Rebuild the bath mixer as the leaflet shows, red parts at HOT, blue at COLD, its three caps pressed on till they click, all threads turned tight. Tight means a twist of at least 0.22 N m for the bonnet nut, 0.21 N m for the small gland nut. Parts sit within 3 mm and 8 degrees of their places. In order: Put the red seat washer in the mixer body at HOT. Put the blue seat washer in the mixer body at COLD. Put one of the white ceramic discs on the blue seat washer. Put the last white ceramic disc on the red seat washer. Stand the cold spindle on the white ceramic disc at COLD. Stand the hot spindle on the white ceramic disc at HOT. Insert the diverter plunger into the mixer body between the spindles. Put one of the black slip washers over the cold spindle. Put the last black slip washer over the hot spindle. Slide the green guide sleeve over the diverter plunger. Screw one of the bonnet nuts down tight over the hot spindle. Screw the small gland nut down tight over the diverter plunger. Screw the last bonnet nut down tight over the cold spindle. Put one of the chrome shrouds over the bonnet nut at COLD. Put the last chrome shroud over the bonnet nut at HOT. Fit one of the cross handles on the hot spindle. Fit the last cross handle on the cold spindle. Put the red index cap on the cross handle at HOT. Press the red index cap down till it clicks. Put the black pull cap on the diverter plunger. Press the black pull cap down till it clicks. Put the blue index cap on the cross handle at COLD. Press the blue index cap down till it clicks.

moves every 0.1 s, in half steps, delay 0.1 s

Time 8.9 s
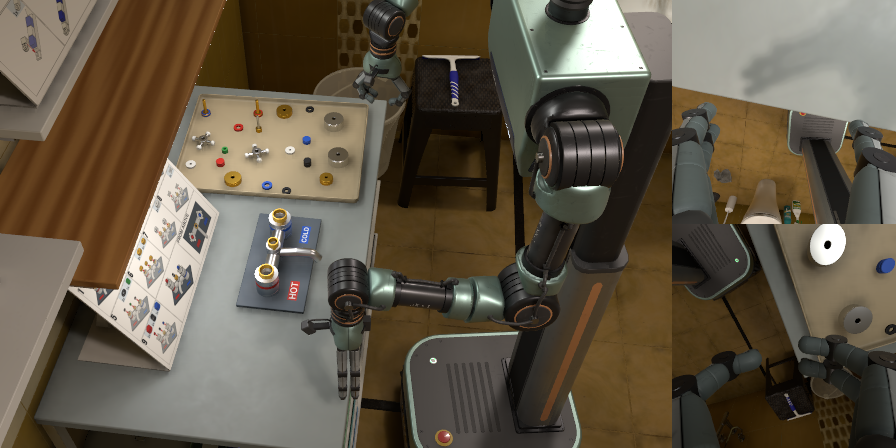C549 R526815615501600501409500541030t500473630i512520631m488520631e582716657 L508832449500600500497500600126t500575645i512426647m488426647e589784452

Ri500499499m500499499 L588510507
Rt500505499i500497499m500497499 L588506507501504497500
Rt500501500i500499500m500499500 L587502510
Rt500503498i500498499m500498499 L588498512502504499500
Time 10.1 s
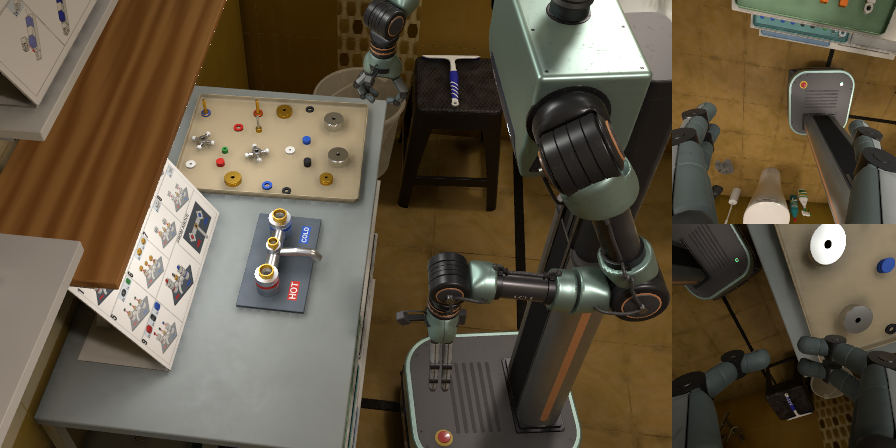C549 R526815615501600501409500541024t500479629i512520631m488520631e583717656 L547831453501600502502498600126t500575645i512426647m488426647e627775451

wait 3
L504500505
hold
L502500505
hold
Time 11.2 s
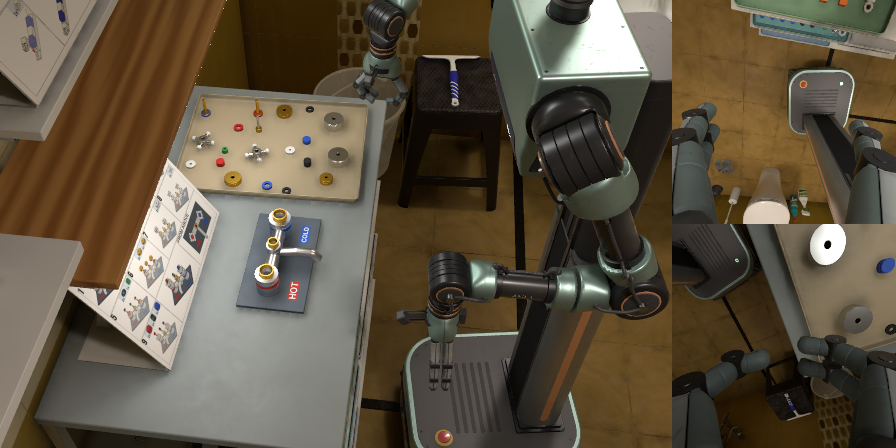C549 R526815615501600501409500541024t500479629i512520631m488520631e583718656 L547831453501600502502498600126t500575645i512426647m488426647e627775452

B494487527
B492482537
B490477547
B488473556
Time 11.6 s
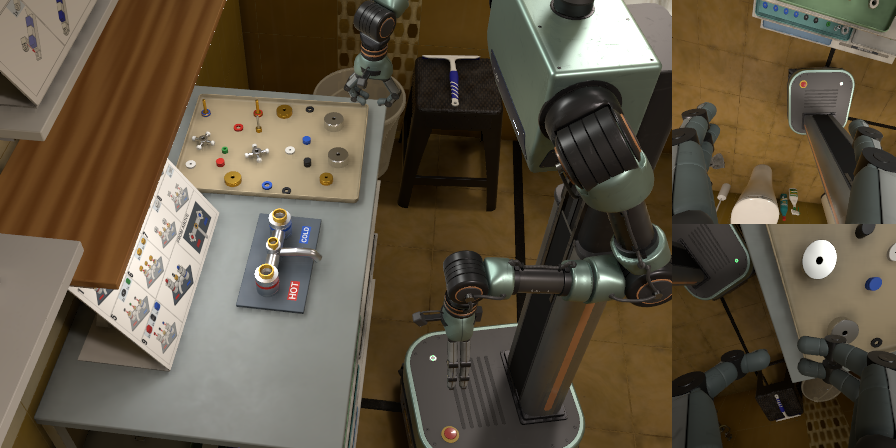C549 R518815613501600501405500531024t500479629i512520631m488520631e571718661 L558830455501600502491498600126t500575645i512426647m488426647e637775463

B486469563
B485466570
R502496500498502500500 B485465574
R497498494 B485463578
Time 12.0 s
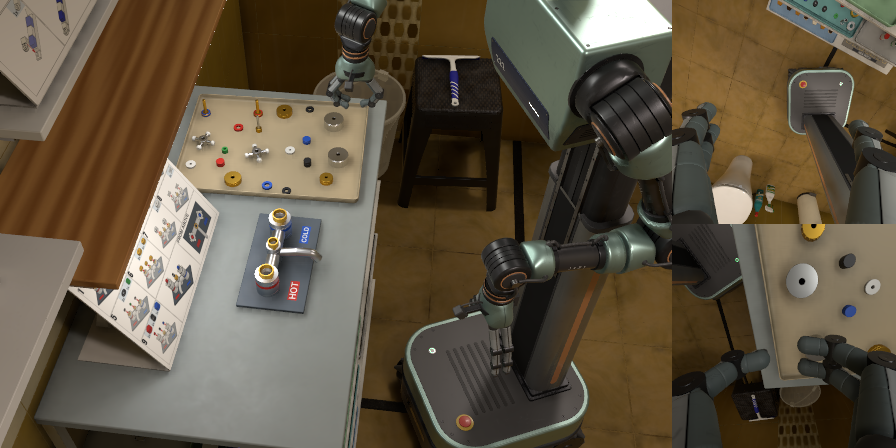C549 R508814611500600500401500514024t500479629i512520631m488520631e555719665 L575830461500600502474498596126t500575645i512426647m488426647e649775478

R496500496500500500500 B485462578
B485462579
R500500500 B486463577
B486464574
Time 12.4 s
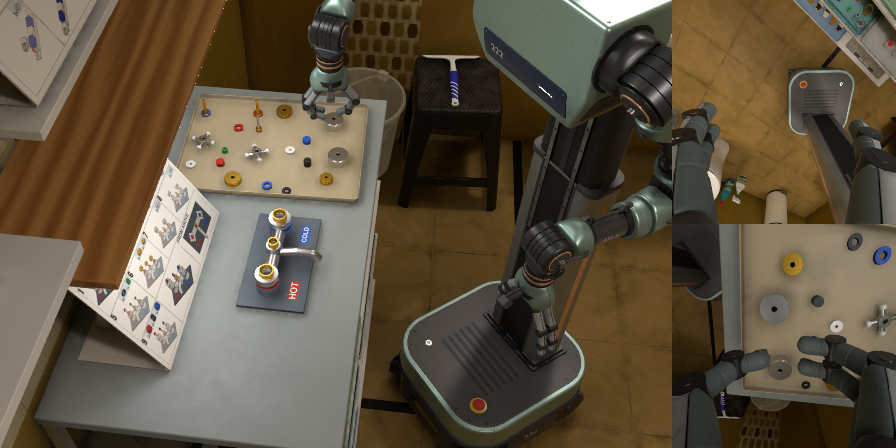C549 R494815601500600500400500490024t500479629i512520631m488520631e528720666 L594831472500600502452498587126t500575645i512426647m488426647e662776505

B486468567
B487472560
B489475552
B491479544
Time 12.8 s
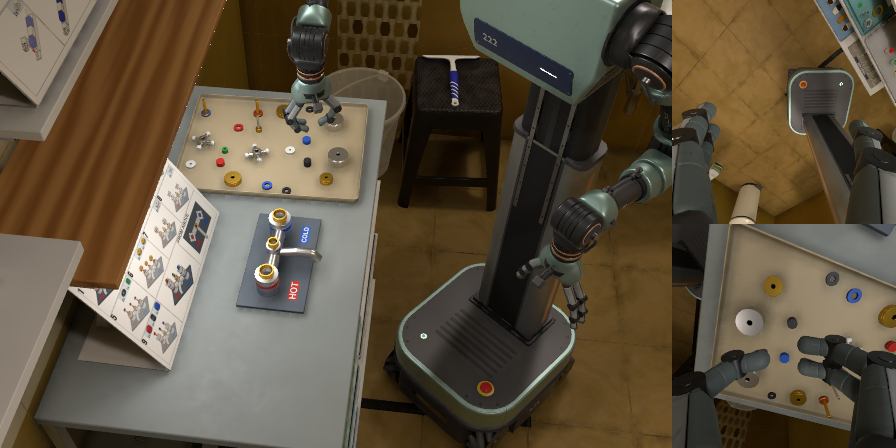C549 R485815593500600500404500471024t500479629i512520631m488520631e505721662 L608830485499600502435498576126t500575645i512426647m488426647e668775532

B493484534
B495490523
B497495512
hold
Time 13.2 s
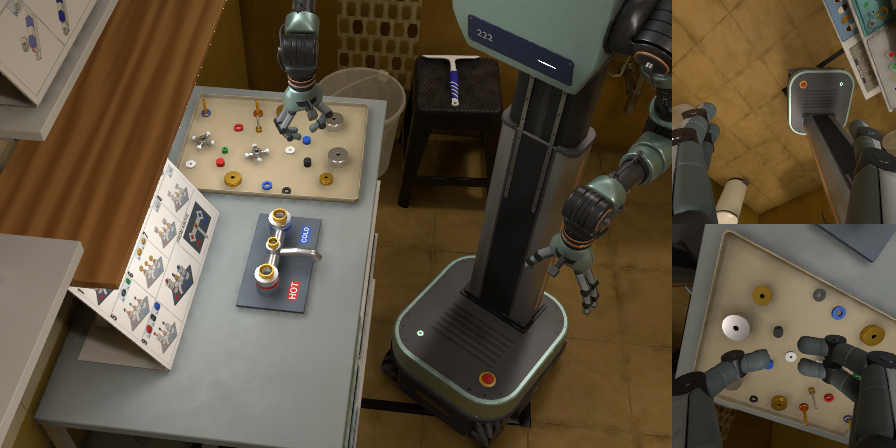C549 R481815587500600500407500462024t500479629i512520631m488520631e493721657 L613830492499600502429498570126t500575645i512426647m488426647e670775546

hold
hold
hold
hold
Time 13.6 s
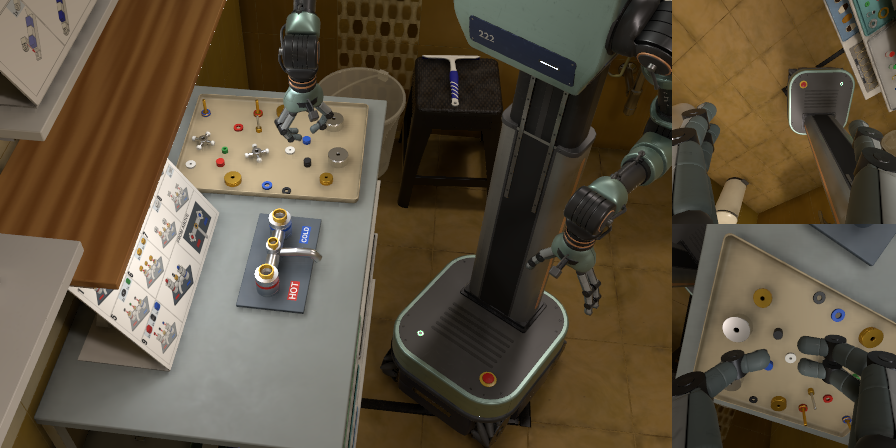C549 R481814586500600500407500462024t500479629i512520631m488520631e492721657 L614831491499600502429498570126t500575645i512426647m488426647e670775547

hold
hold
hold
hold
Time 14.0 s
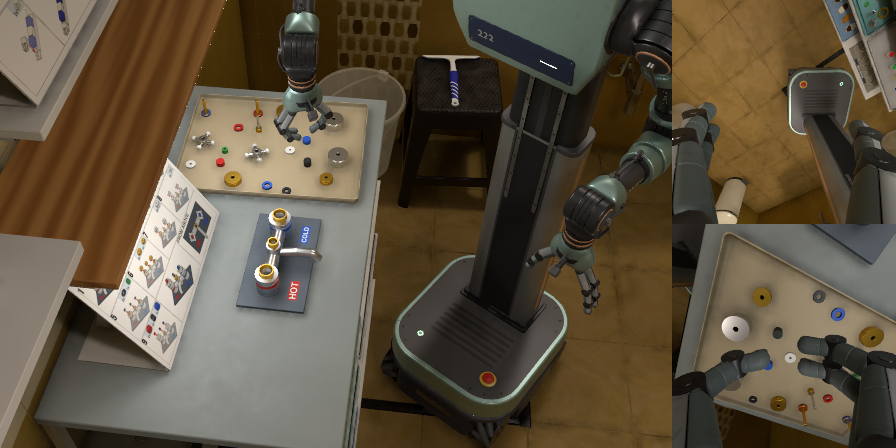C549 R481815587500600500407500462024t500479629i512520631m488520631e492721657 L613831492499600502429498570126t500575645i512426647m488426647e669776547

E490498
E465493
E434488
E411483
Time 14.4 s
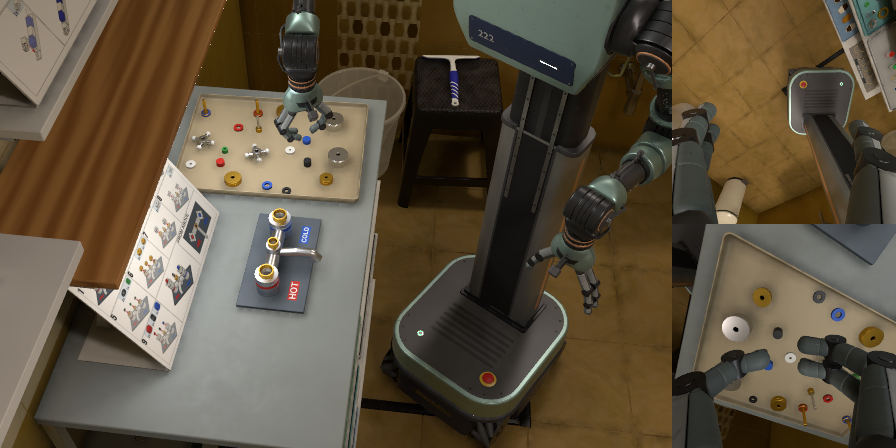C549 R481815587500600500407500462024t500479629i512520631m488520631e492721657 L613831491499600502428498570126t500575645i512426647m488426647e669776547

E406482
E424486
hold
hold
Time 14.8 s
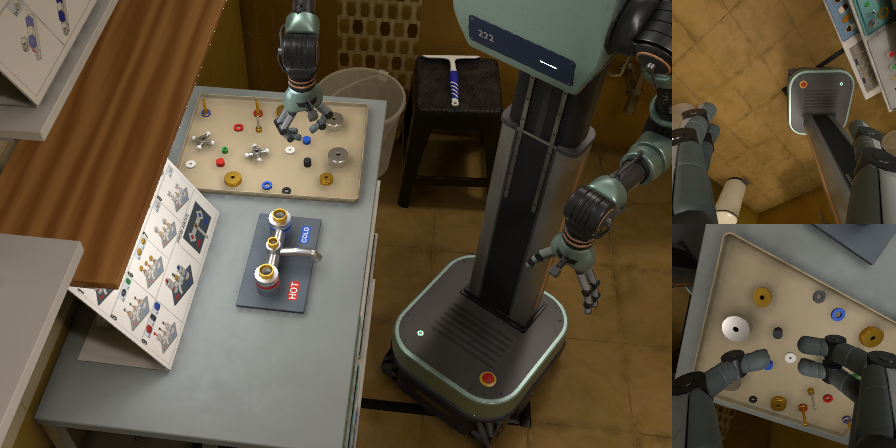C549 R481815587500600500407500462024t500479629i512520631m488520631e492721657 L613831492499600502428498570126t500575645i512426647m488426647e669776547

hold
hold
hold
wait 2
R488502503500510500500
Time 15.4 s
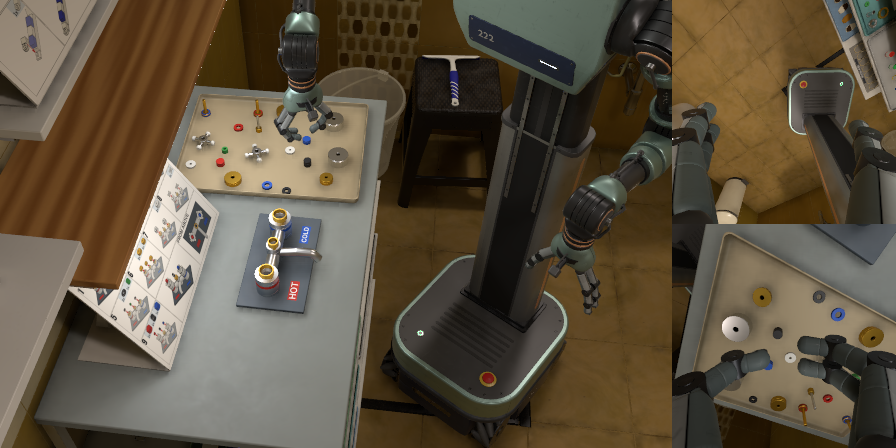C549 R481815587500600500407500462024t500479629i512520631m488520631e492721657 L613831492499600502429498570126t500575645i512426647m488426647e669776547

R473508508500522500500
R455514516500532500500
R442520523500540502500
R428526534500542502500
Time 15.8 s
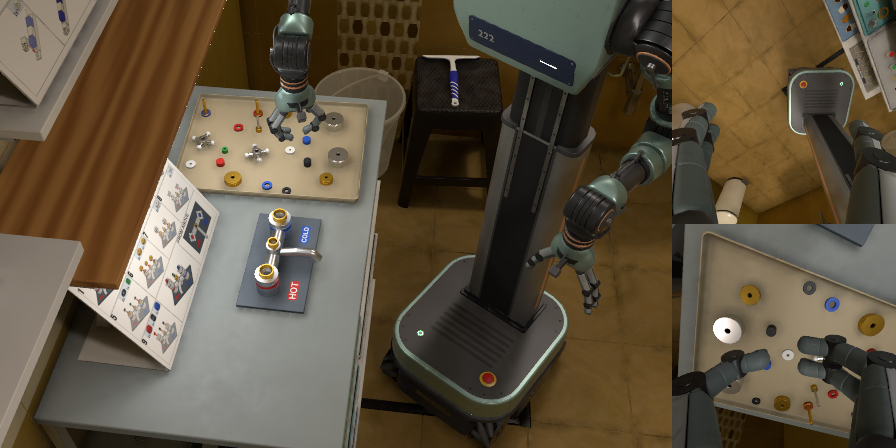C549 R475817589500600500403500476024t500479629i512520631m488520631e492722657 L613831491499600502428498570126t500575645i512426647m488426647e669776547

R421530546500542500500
R420532554500542500500
R424534560500542502500
R431534564500542502500
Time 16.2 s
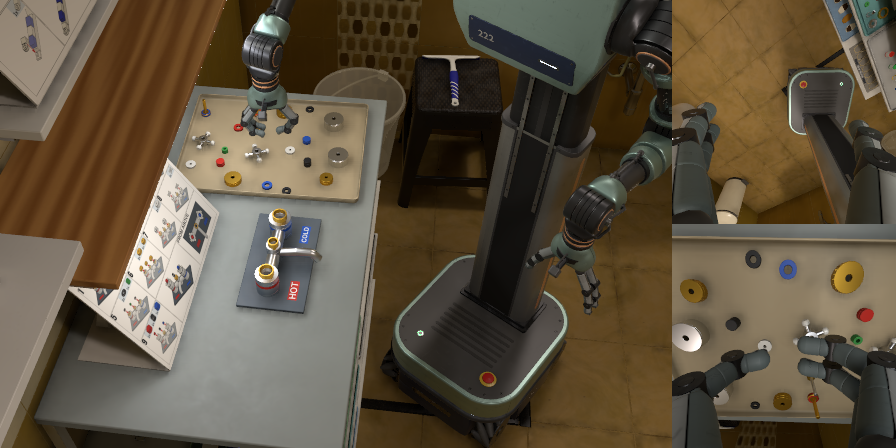C549 R458823598501600500400501508024t500479629i512520631m488520631e494727657 L613831492499600502428498570126t500575645i512426647m488426647e669775547

R435534571500542502500
R444536575500542502500
R450536578500544502500
R461532569500542502500
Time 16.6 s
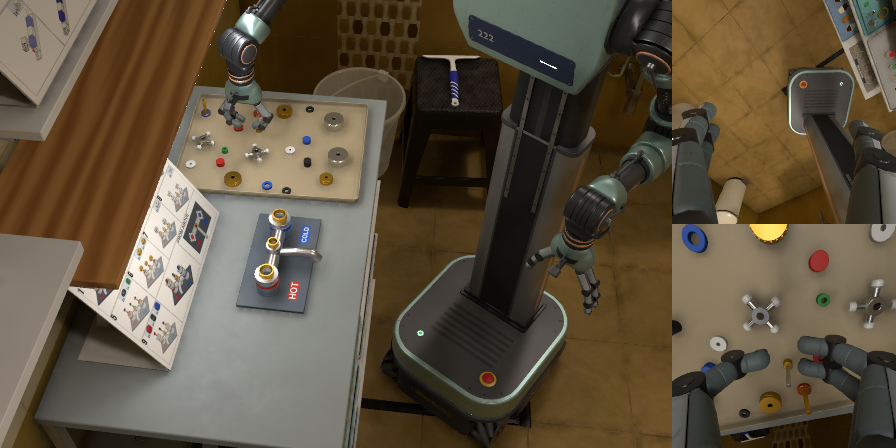C549 R444832613500600500408501539024t500479629i512520631m488520631e497733657 L613831492499600502428498570126t500575645i512426647m488426647e670775547

R470528558500540502500
R483524541502534502500
R494516525502526502500
R499508512500516500500
